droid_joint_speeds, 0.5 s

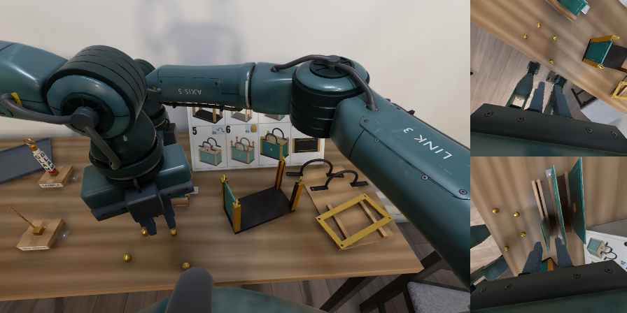R joints 93 -8 -98 59 -84 85 -19, 497 95 143, 1 0 -100, 100 -9 1, 26. L joints 116 30 -101 128 -70 78 -73, 301 69 223, 0 -1 -100, 23 -97 1, 17. Torso joints 390. Base. Head -9 43. Camera 111 -13 523, 72 -11 -69, -15 -99 0

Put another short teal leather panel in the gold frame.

[-0.16, -0.03, -0.09, -0.04, -0.09, -0.14, 0.00, 0.76, 0.00, 0.00, 0.00, 0.00, 0.00, 0.00, 0.00, 0.84, 0.000, 0.000, 0.000, 0.000, 0.00, 0.00]
